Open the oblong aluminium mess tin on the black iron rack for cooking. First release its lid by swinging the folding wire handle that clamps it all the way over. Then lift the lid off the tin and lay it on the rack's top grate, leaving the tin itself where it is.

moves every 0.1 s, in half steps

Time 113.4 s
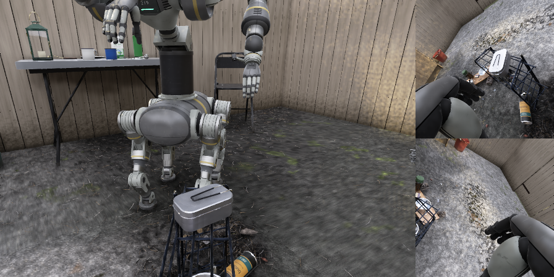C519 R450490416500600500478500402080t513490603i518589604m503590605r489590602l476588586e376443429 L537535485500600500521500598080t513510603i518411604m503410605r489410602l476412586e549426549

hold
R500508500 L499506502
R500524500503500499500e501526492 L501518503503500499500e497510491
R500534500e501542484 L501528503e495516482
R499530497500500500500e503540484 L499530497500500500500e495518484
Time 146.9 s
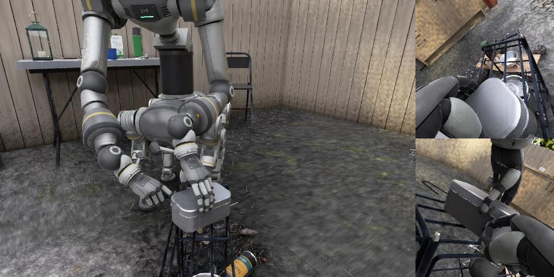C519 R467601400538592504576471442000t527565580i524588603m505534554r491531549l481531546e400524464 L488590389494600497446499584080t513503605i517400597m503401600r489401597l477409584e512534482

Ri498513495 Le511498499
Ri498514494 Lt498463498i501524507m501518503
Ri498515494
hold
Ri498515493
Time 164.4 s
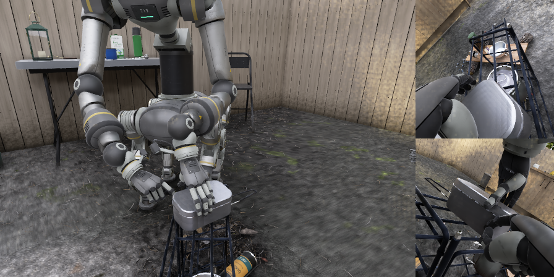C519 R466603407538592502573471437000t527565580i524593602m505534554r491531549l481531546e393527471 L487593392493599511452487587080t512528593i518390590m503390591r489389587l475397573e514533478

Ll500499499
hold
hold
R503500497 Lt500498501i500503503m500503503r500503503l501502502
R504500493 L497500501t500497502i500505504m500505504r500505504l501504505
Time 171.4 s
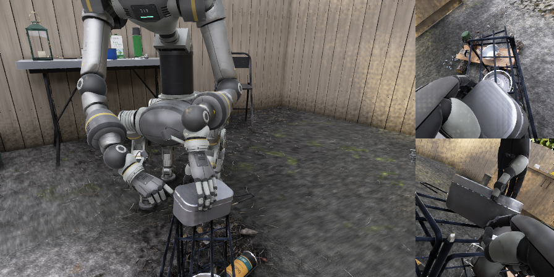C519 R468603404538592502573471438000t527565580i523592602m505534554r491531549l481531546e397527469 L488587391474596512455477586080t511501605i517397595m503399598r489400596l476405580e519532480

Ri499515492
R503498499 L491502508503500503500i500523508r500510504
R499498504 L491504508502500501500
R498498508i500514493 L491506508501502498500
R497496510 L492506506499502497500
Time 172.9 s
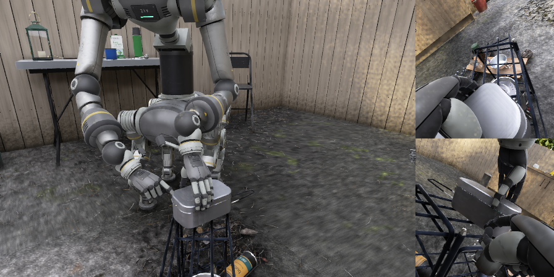C519 R464603409538592502572471437000t527565580i524593602m505534554r491531549l481531546e389528472 L487589391485599498453495588080t513506603i518402598m503404601r489405599l476408583e517533484

hold
hold
hold
L502500501498500499500
L503502499
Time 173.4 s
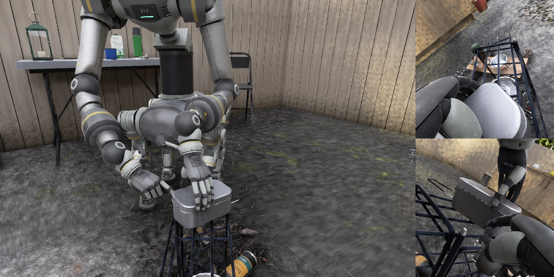C519 R464603409538592502572472437000t527565580i524593602m505534554r491531549l481531546e390528473 L487589391485599498452495588080t513506604i518402598m503403601r489405599l476408583e517533484

hold
hold
Lt500462498i499517505r501506502
hold
L500500500500500500500
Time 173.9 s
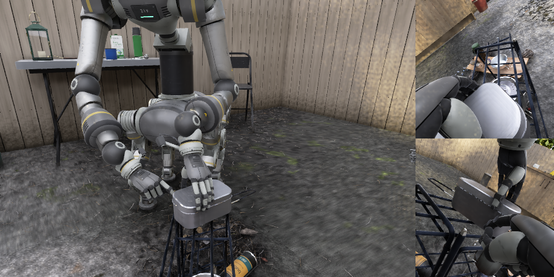C519 R464603409538592502572472437000t527565580i524593602m505534554r491531549l481531546e390528472 L487590391485599498452495588080t513506604i518402598m503403601r489405599l476408583e517533484

R504498495 L503502499505500504500
R508494490 L503504497510500508500
R509494486 L503504499511500510500
R509496486 L501502498511500510500
R509498486 L497502501508500507500
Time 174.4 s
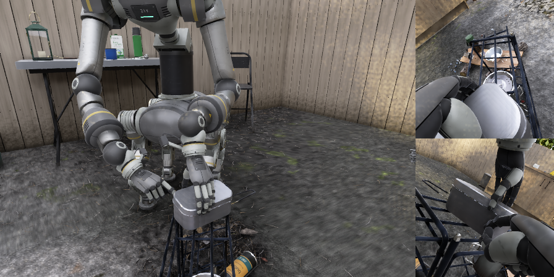C519 R466602406538592502573472437000t527565580i524593602m505534554r491531549l481531546e392527471 L487590391479597507453483587080t512506604i518402598m503403601r489404599l476408583e518532481

R508500488 L495500503504500506500
R508500490 L494498504504500506500
R506502489 L496496505504500506500
R508502490i499503499 L496496505506500506500
R508504490 L496496505510500508500
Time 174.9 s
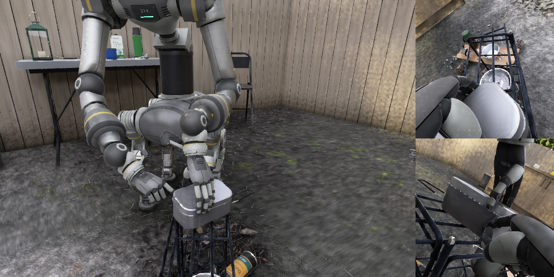C519 R468602404538592502573471438000t527565580i526585604m505534554r491531549l481531546e395526469 L487590391475596511454478586080t512504604i518400597m503401600r489403598l476407582e519532480

R508504490i498506498 L495494503512500508500i499518506m502514503l500502501
R505504491i498510497 L495494503512500508500
Ri498512496 L494496504508500507500
Ri498514495 Li499520507r500510503l501504503
R506500496i498515495
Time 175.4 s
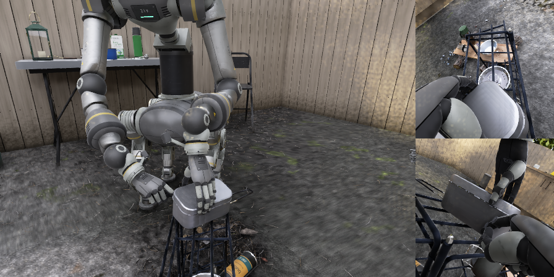C519 R468603403539592502573471438000t527565580i525583604m505534554r491531549l481531546e397526468 L487588391472595515454473585080t513502604i517399596m503400600r489402598l476408583e519532478

Ri497514496
Ri497516495 Lr501509503l500503502
Ri497518494
R504500493i497519493
R507500492i497519492
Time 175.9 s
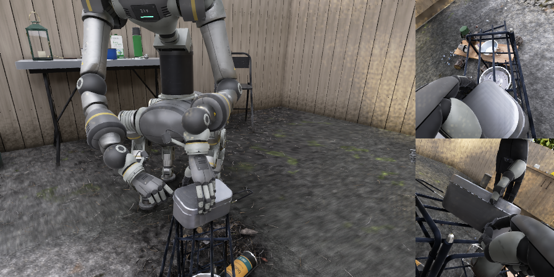C519 R468603404538592503573471438000t527565580i524586605m505534554r491531549l481531546e397526468 L488588391473595515454474585080t513502604i517398596m503400599r489402597l476408583e519532478

R510498489i497519491 L489504509506502506500
R511498487i497520491 L488504511
R511498487i497521491 L488502511
R510498489i497522490 L487502513t499468498m501517504l500504502
R510498489i497523489
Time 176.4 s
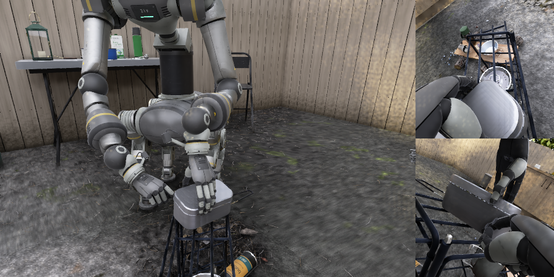C519 R469603403538592503573471438000t527565580i524585604m505534554r491531549l481531546e399526468 L488588391473595515454474585080t514501605i517397595m503399599r489401597l476408583e519532478

Ri497524488 L486504512508502507500
hold
Ri497525488
Ri497523489 L487504513t501466497i500524509m501517504r501506502l501500500
Ri497524489
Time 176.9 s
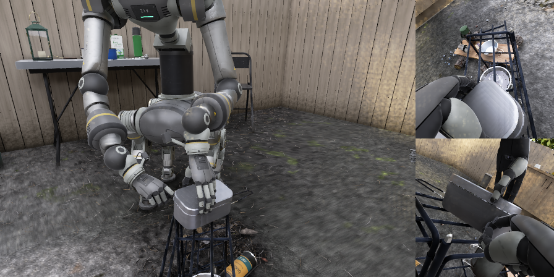C519 R469603403538592503573471438000t527565580i523586604m505534554r491531549l481531546e399526467 L488588391473595515454473584080t514500605i517396595m502398599r489400596l476407583e519532478

Ri497524488
Ri497525487
R506494496i498528483 L486506512504502506500
R501492503i498527483 L486508510501502503500
R498490508 L488510511500502500500
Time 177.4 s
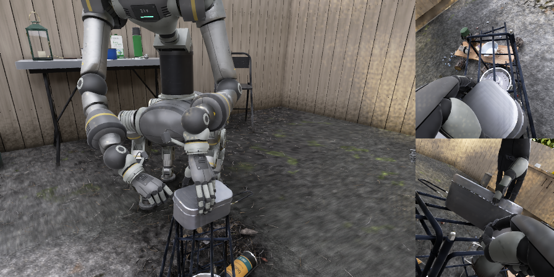C519 R468603404538593503573472438000t527565580i522594602m505534554r491531549l481531546e398526468 L488588391474596513454475585080t515499605i517395595m502397598r489399596l476407582e519532478

R495486509 L491510508498504499500r501506502l500502501
R492484512i499518487 L493510508496506499500
R487482513i499513490 L496510507495506496500
R481478513i499510491 Lt499465496i500523508m501515504r501503502l500499500
R477474512i500506494e447492502 L499506502500502500500
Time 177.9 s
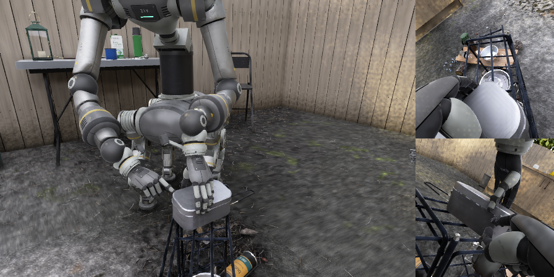C519 R464599408538592502573471437000t527565580i521609593m505534554r491531549l481531546e388527471 L487590391477597511456480588080t514502604i518399597m503400600r489401597l477407582e519532480

R485482508i502499500
R494494504i503489506 Lt501462497i499519507m501512503r500504501l500501500
Ri502486507
Ri501490504 Lr500503501l500502501
Ri501496501
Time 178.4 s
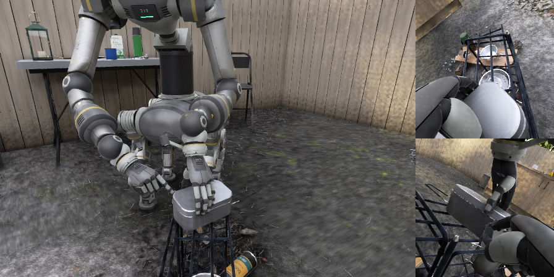C519 R462598409538592502572472437000t527565580i523592603m505534554r491531549l481531546e383526471 L487590391477597511456480588080t514503604i517399597m503401600r489402597l477408582e519532480

Ri500497500
R498492499502500501500i501502498 Lt500480501i500509504m500506502r500501500l500501501
R496478501503502503500i501503498 Lt499500500i500500501m500500501r500501500l500499500
R494462500503504505500 Lt500501500i500499500m500499500r500499500l500499499
R493450502504504508500 Li500500499m500499499r500499499l500499499
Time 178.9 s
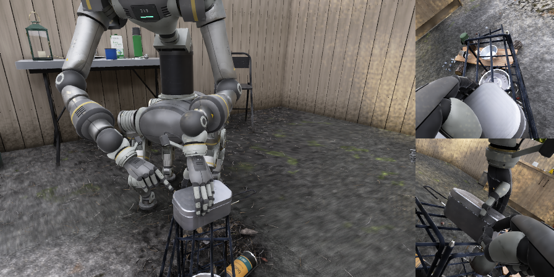C519 R461592409536593503572475436000t527565580i524589604m505534554r491531549l481531546e379524470 L487590391477597511456480588080t513506604i518397596m502399600r489401597l477407582e519532480

R498444499506506508500 L502492501495500503500t500499501i500500499r500498499l500498498
R508444494508510509500 L508476502491498510500t500500501i500499498m500499498
R524450491509510511500 L515466507486496517500t500504499i500495496m500496496r500495496l500496497
R538456487508510513500 L522462511482494522500t500510496i500493494m501493494r500491494l499493493
R548466488506510513500 L527468515479492525500t499514493m501491493r500491493l498491491e539484555
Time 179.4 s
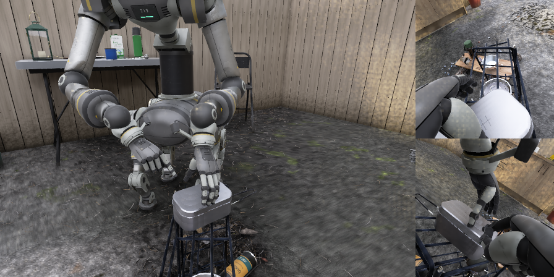C519 R467578407526596507568487428000t527565580i524589604m505534554r491531549l481531546e380525471 L490583393464593498456484588080t514512602i518392591m503394594r489393591l477403579e524531487

R552472488507508511500 L534478519477492526500t499518490m501494495
R555480486507508511500 L539492523477492526500t498516488l498495494
R557484487505508510500 L540498526477492526500t500510492
R560490490506506508500 L542502526479492527500t500504495
R560494490506506508500e559490473 L542504526479492527500t500502498l499497496
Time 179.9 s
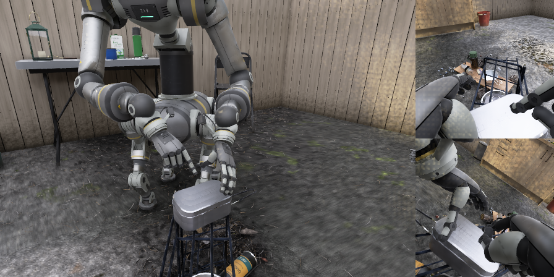C519 R482574404518598512564497423000t527565580i524589604m505534554r491531549l481531546e396525466 L500580398444579477452492587080t513530590i518390589m503389591r489390588l475399575e533525502

R559500492506506508500e552480462 L543504524477492526500r501499500
R561504494504506508500e548472455 L542504526477492524500t500501499
R561506494504506508500e550466455 L541510524477492524500l499497496
R561508494504506508500e556462457 L535522522477492526500
R554508495504504506500e554462463 L526536517479494525500
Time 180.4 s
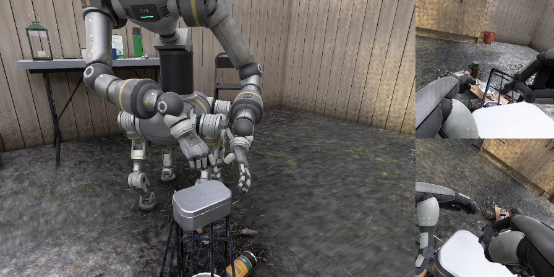C519 R498576402512598515559505420000t527565580i524589604m505534554r491531549l481531546e411517455 L510584404430557457447498585080t513531589i518390589m503389591r490389588l475397573e543518507

R544506495504504506500e547466471 L517546512483494520500l499497496
R532504498503504505500e538474481 L508544507487496515500
R521502499501502503500e527482488 L503534503491498510500
R513500498e515488492 L502520501494498504500
hold
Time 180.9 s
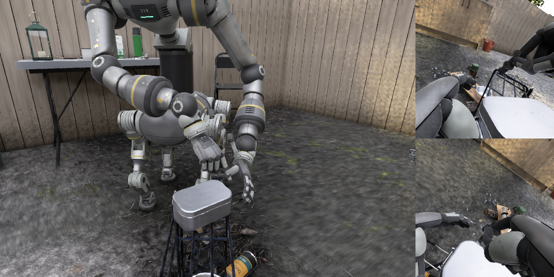C519 R504576401510598517558508419000t527565580i524589604m505534554r491531549l481531546e420511450 L512592405426546450444500583080t513531589i518390589m503389591r490389588l474396571e544519500

R502500501500500500500 L497502501
hold
R500500500
hold
hold
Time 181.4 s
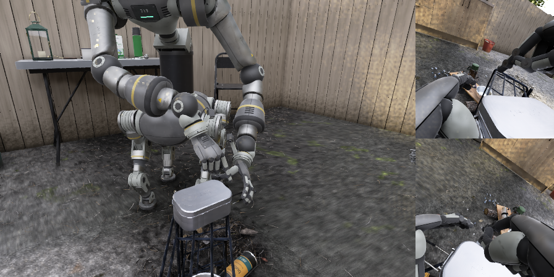C519 R504576402510598517557508419000t527565580i524589604m505534554r491531549l481531546e420511450 L512592405426546450444500583080t513531589i518390589m503389591r490389588l474395571e543519500

hold
hold
Rt501499502i500505497
Rt501482517i499510495m500501512r500500504
Rt495449527i496512493m499517534r499505527l501499514
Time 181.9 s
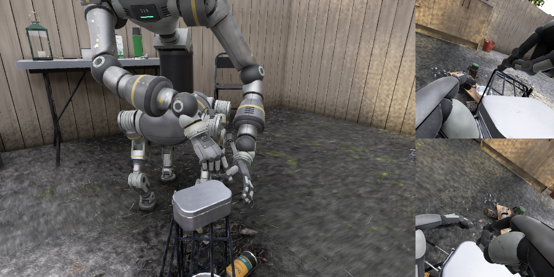C519 R504576401510598517557508419000t528556591i523593603m505534562r491531552l482531547e420511450 L512592405426546450444500583080t513531589i518390589m503389591r490389588l474395570e543519500

Rt489420513i495517488m499551541r498535547l498515537
Rt486424493i495514490m499572523r496567537l494552537
Rt494450483i497509491m500556503r499572510l492571510
Rt499478487
Rt497493494m500511495l499524485
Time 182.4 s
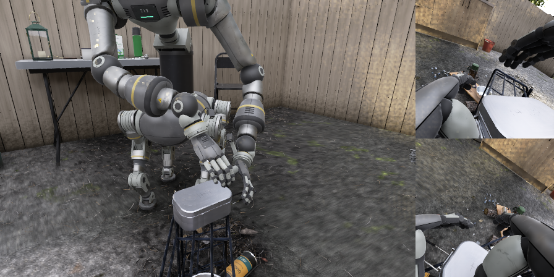C519 R504576401510598517557508419080t517470591i517609590m504606593r489607591l474598577e420511450 L512592405426546450444500583080t513531589i518390589m503389591r490389588l474395570e543519500

Rt497498498r500507496l500508492
Rl500504496
Rt499500499
R500506500t499503502i500497503m500496503r500496503l501499501 L498502499t500497503i500503503m500504503r500505503l501503504
R500516500i500499501m500498501 L494506498t500495504i500505504m500505504r500506505l502505505
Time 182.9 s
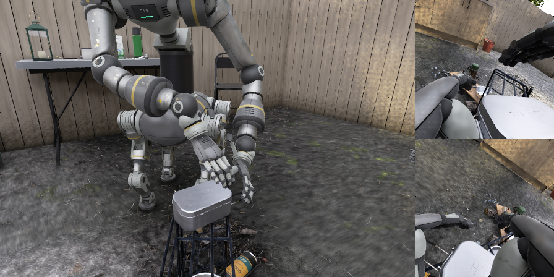C519 R504577401510598517557508419080t513470591i517608591m504609593r489609590l475603573e420511450 L512592405426546450444500583080t513530590i518392591m503391592r490391590l475397572e543519500

R499528502501500498500t500512508i500493504m500496502 L489514494t500496504i500504504m500505504r500506504l502505505
R499538502499500496500t500501501i500498502m500498502 L487518494i500504504m500505504r500505504l501503503
R499542502t500503502i500497502m500498501 L485520493t500499501i500504503m500504503
R499542502501502498500t500514507i500492504m500495502 L484520491t500498501
R500538500501502496500t500498499i501500500m499500500 L486518491t500497502i500502501
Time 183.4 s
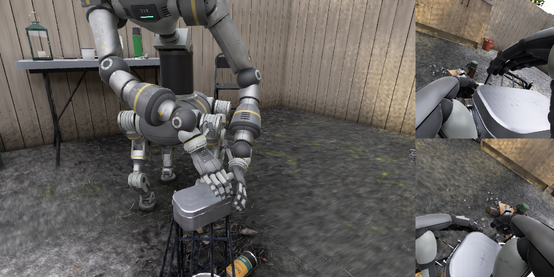C519 R504588402512598517557507418080t513482598i517600596m504604595r489607591l475602573e425512453 L508597403426546450444500583080t513526594i517398596m504397597r490397595l476401577e540522497

R500534500m500501500 L490514492t500499501i500502501
R500524500499500497500 L491510495t500490505i500508503m500504501
R500516500i500502499 L493506496t500500501i501500500m500500501
R500510500 L496504499t500496502i500501501m500501501
Lt500503498i500496498m500498499
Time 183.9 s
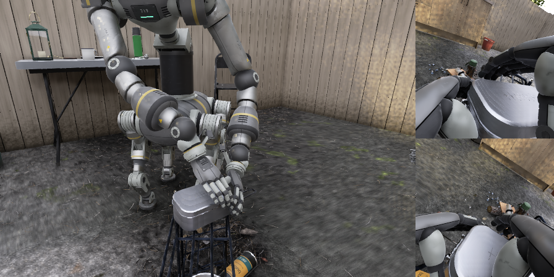C519 R504593402514598517557506418080t513473593i518605594m504606595r489607591l475602573e429512455 L506599402426546451444500583080t513520597i518401598m504399598r490397595l476401577e537524495

Li500498499m500499499
hold
hold
R496502499t500503502i500496502m500497502r500496503l500500501 Lt500497503i500502502m500503503r499504503l500502502
Rt500505504i500495504m500496504r500495504l501499502 L499502497t500495503i500504503m500504503r499505503l500504503
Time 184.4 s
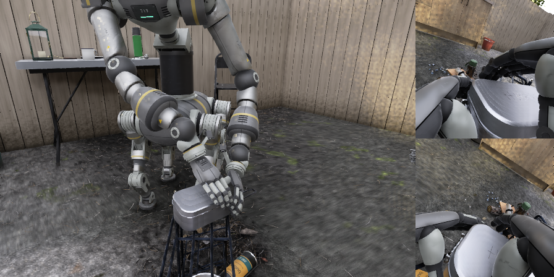C519 R504593402514598517557506418080t513474594i518603595m504604596r489605593l475602573e429512455 L506599402426546450444500583080t513521597i518399597m504399599r489400596l476402578e537524494

Rr500495504l501498503 Li500505503m500505503r500506503l500504503
Rt500503502i500496503m500496504r500495504l501496504 Lt500497501i500506503m500506503r500505503l500504504
Ri500494504m500494504r500494504l501496504 Lt500499501i500505503m500505503r500504503l500505505
Rt500501501i500494504m500494504r500494504l500496504 Lt500499501m500504503r500504503l500505504
Rt500502501i500494503m500494503r500494503l500496504 Lt500499501i500498499m500504503r500505503l500504503
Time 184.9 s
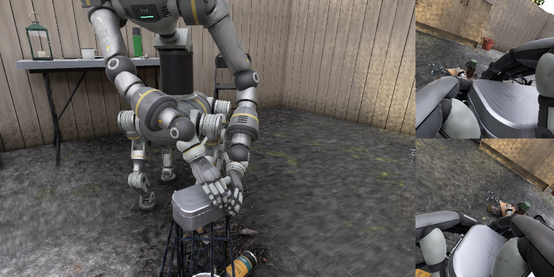C519 R504593402514598517557506418080t512479598i518596600m504596602r490596599l476597579e429512455 L506600402426546450444500583080t512517600i518406602m504407604r489407601l476410584e537524494

Rt500503501i500499500m500494503r500494503l500495504 Lt500497501m500505502r500506502l500505503
Rt500504502m500494503r500494502l500496503 Lt500499501m500506501r500506501
R498502499t500504502m500495502r500499500l500496503 Lt500501499m500506500r500505500l500503502
Rt500504502m500499500r500501500l500496503 Lm500505500r500504500
Rt500507502i500497501m500497500r500499500l500496503 L500500500m500506500r500504500
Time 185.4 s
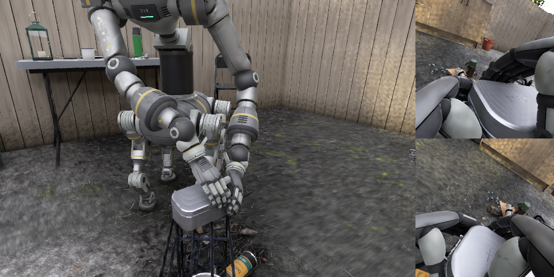C519 R504593401514598516557506418080t513484600i518596600m504591605r489593601l476591583e429512455 L506600402426546450444500583080t512517599i518403600m504414605r490415602l476414587e537524494

Rt500523505i499488504m500491501r500497501 Lt501492503i500503501m500503500r500499500
Rt500520504 Lt501474506i500512504m500507501
R500502500t500521504i500490503m500489501l500496503 Lt501459504i499520505m500512501
Rt499521504i500489504m500489502r500497501 Lt501456501i499520504m500517500
Rt499522504m500488502r500496501 Lm500520500r500509501l500501500
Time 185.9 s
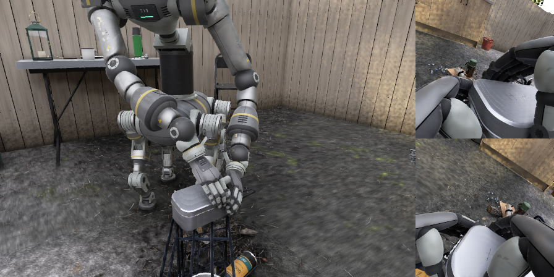C519 R504593401514598516557506418080t513487601i518593602m503591605r489592601l476591584e429512455 L506600402426546451445500583080t513510602i517412603m504413605r489413602l476414587e537524494

Rt499523504i500488504 Li500515503
hold
Rt499525503i500486503m500487501 Lr501509501
Rt499527503r501496501
Rt499527503i500485504m501486501
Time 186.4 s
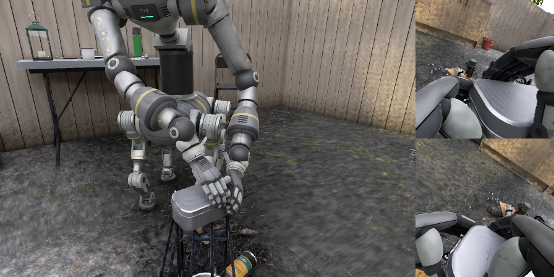C519 R504593401514598516558506418080t513488602i518593601m503591605r489592601l476591583e429512455 L506600402426546451445500584080t513510603i517411602m504412605r490414602l477415587e538524494

Rt499528503i500484504m501485501
R499502502 L501502496t500460499i500517503m500522499
R499500502t499529503i500481505m500483502r500494502 L501504496
R501498503499502497500t499530503m500482502l500494504 L501506496t499462500r500511502
R502494501t499531502i500479505m500481502r500493502 L502506494
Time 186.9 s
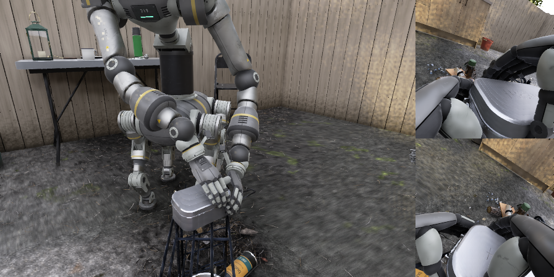C519 R503592401514598516558505419080t512489602i518594601m503593605r489593600l476592583e428512455 L506600402426545451445501584080t514509603i518411602m505412605r490414602l477415587e538524494

R502492501499502496500 L501508496
R502490501t499533501i500477505m501480501r501491503 L501510498502498501500
R502488501497502495500t499534501m501479501 L501512498t497461500
R502490501497502495500
R504492501499500496500t500536501i500475505r501489503 L499512497
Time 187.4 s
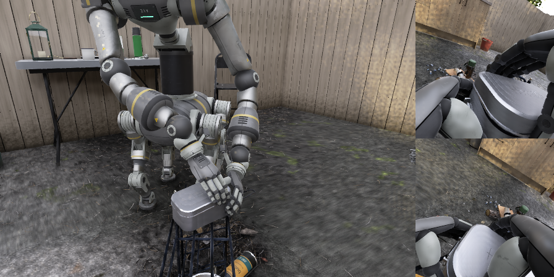C519 R503590401518597515558502418080t512490603i518595601m504593605r489594601l476591584e425513455 L506600402425545451445501584080t515510603i519411602m505412605r490414602l477415587e537524493

R504494501 Lt495462500m498522500
R504496501499502497500 Lt500457498m499517500r499507501
hold
L499512496
R505500504
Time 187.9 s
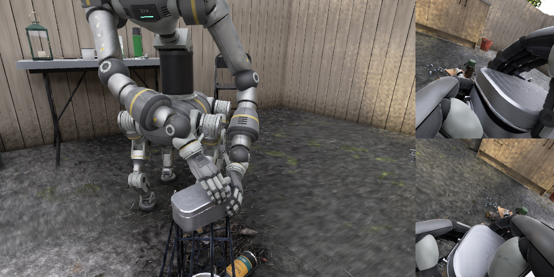C519 R503589401519597514558501419080t511490603i518594601m504593605r489593601l476591584e423514455 L506600403426545451446501584080t517507604i519409602m506409604r490412601l477415587e537524493

Rt501535501i500475505m500478501r501488503
hold
hold
R504496501
R504492501498502499500 L499508496
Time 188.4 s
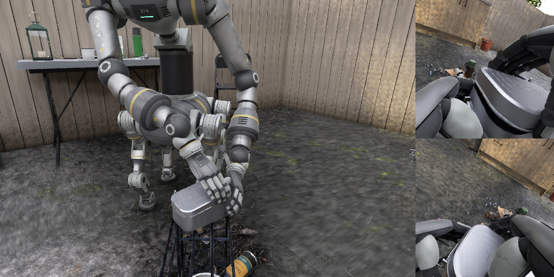C519 R503589401519597514558501419080t511490603i518594601m504593605r489593601l476590584e423514455 L506600402426545451445501584080t517508604i519410602m506410604r490413602l477415587e537524493

R504490499496502501500
R504492499495502503500 L501506496
R504492501495502503500t501534501i500474505r501488503l499496503 L501506498
R504492501492502504500 L501504498
R502494501492502504500e496502501 L499504497
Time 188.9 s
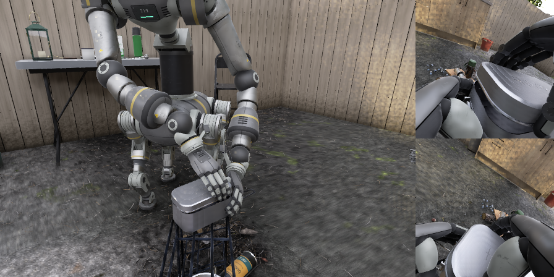C519 R504587401517598509558497418080t516489603i517594601m503592605r489592601l476589585e421515455 L506600402426545451445501584080t517507604i518409602m505410604r489412602l477415587e537524493

R502496501492502504500 L501502498
R500498500494500504500t494533501r502489503
R501498503495500503500 L499500502
Rt493534501i501473505m501478501r502488503l500498501
hold
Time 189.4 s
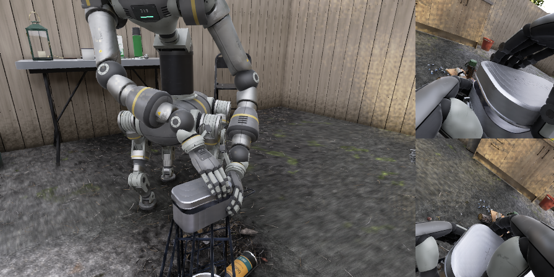C519 R504586401515599505557495418080t517490603i517594601m504592605r489592602l476589585e421516456 L506600402426546451445500583080t517507604i518409602m504410604r489412602l477415587e537524494

Rt491534501r502487503 L500502500
hold
hold
R500500500497496503500 L500502500501502498500
R500500500494490504500t491534500i501472505l500498501 L503502499501504496500
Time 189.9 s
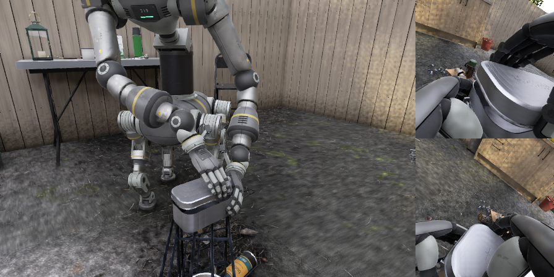C519 R503586401514599503559495420080t515489603i517594601m504592605r489592602l476589585e421516456 L506600402426546451445501584080t517507604i518409602m504410604r489412602l477415587e537524494

R497500501495482503500 L504502499502504494500t497460498i500520504m499520501r501508502
R495502503496478501500 L504500499502504494500
R495504503496478499500 L503500499502506494500
R497508501496480499500m500477501r502485503 L503500499501506496500
R497512501498484499500
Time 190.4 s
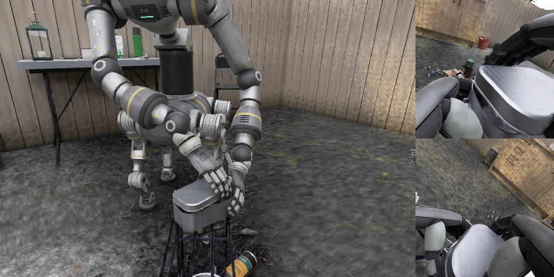C519 R503587401513599502573492432080t514490603i518594601m504592605r490592601l477589585e419514453 L507600402426550455449503586080t516507604i517409602m504410604r489412602l477415587e539523492

R497510501499488497500 L502502501
R497510501
R498510499500498500500
hold
hold
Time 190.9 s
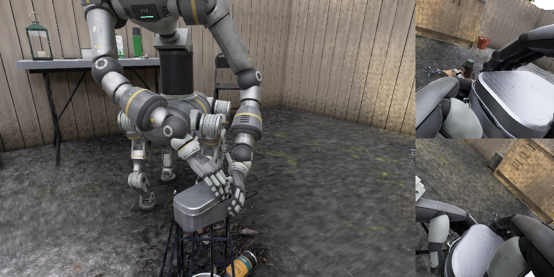C519 R502589401514599502576491436080t514490603i518594601m504592605r490592601l477589585e419513452 L507600402426550455449503586080t516507604i517409602m504410604r489413602l477415587e540523492

Rt492534500i501471505l500499501
hold
Rt494526502i501478505m500482502r502490503l500499501
Rt498509502i500493503m500494501r500496501l500499501 Lt496459498i501520504m500519501r501507501
Rt501500500i499500500m500500499r499500500
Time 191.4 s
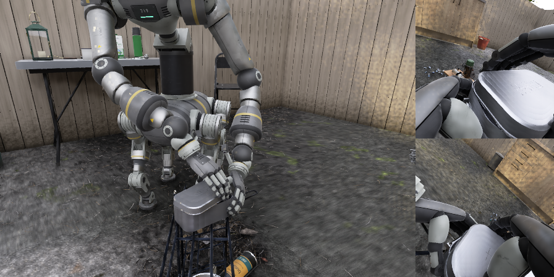C519 R502589401514599502576491435080t514488603i518596601m504593605r490594601l477590584e419513452 L507600402426550455449503586080t516507604i518409602m505410604r489412602l477415587e540523492

Rt501500500i499500500l500499500
Rt499500500m500500499r500500499l499500500 L500500500501500498500
Ri500500499m500501500r501501499l500501499
Rt499500500i501503498m500503499r501503498l499506496
Rt499496498i501508494m500506496r500506496l500506496
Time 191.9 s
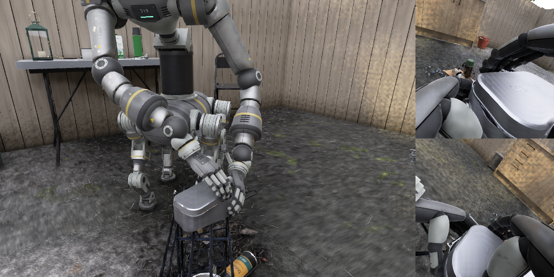C519 R502589401514599502576491435080t514486602i518598599m504596603r490596599l477591583e419513452 L507600402426550455449502586080t516507604i518409602m505410605r489412602l477415587e540523492

Rt500490494i500511492m500507494r500508495l499508493
Rt499489493i500511492m500508493r500508494
Rr500506495l499506494
Rr500503498
Ri499500500m499500500r500501500
